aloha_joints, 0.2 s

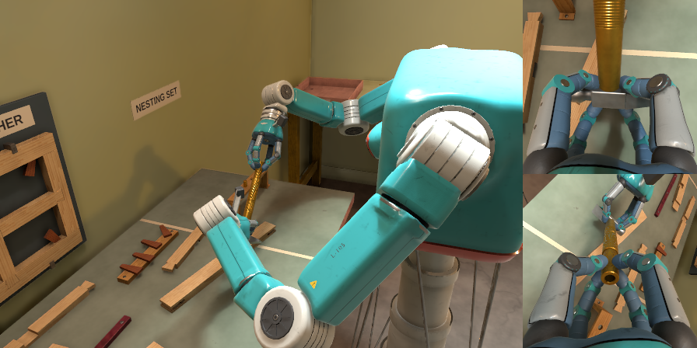R joints 43 30 -31 103 79 -80 63, 442 -44 1013, 0 71 -70, 100 -7 -7, 11, tips 0 -12 121, 13 0 121, 0 13 121, -12 0 122. L joints 30 34 -36 99 -106 66 -93, 440 97 883, 8 -69 -72, -70 -55 45, 28, tips 0 20 121, 21 0 121, 0 -21 121, -21 0 121. Torso joints 509. Base. Camera 70 853 1482, 34 -83 -45, -93 -36 -4
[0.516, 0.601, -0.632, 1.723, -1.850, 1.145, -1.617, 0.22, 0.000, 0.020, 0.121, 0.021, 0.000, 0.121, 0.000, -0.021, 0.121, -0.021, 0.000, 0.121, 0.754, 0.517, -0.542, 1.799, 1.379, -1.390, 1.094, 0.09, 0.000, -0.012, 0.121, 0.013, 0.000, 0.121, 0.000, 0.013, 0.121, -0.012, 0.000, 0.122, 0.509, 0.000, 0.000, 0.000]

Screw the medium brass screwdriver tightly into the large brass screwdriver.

[0.509, 0.603, -0.630, 1.731, -1.856, 1.137, -1.614, 0.10, 0.002, -0.007, 0.103, -0.018, 0.008, 0.087, 0.010, 0.009, 0.101, 0.010, 0.010, 0.099, 0.756, 0.520, -0.544, 1.800, 1.382, -1.388, 1.061, 0.00, 0.000, 0.009, 0.106, -0.017, 0.000, 0.098, 0.000, -0.018, 0.098, 0.018, 0.000, 0.098, 0.509, 0.000, 0.000, 0.000]
